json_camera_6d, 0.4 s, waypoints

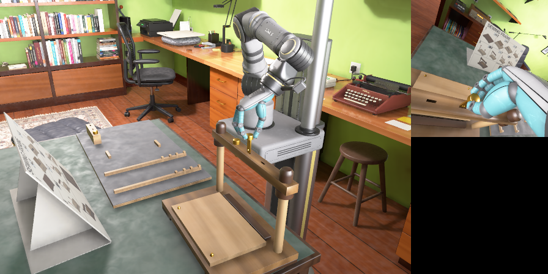R 109 -8 830, 1 96 29, -100 2 -1, 13, tips 14 27 104, 20 52 106, 6 52 105. Base. Camera 620, 0 -91 -42
{"arm": {"position": [0.109, -0.008, 0.830], "rotation": [0.017, 0.291, -0.957, -1.000, 0.016, -0.012], "gripper": 0.013, "thumb": [0.014, 0.027, 0.104], "index": [0.020, 0.052, 0.106], "middle": [0.006, 0.052, 0.105]}, "base": [0.000, 0.000, 0.000]}

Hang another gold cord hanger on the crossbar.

{"arm": {"position": [0.109, -0.012, 0.829], "rotation": [0.054, 0.319, -0.946, -0.999, 0.011, -0.053], "gripper": 0.000, "thumb": [0.015, 0.040, 0.100], "index": [0.019, 0.046, 0.104], "middle": [0.005, 0.047, 0.102]}, "base": [0.000, 0.000, 0.000]}
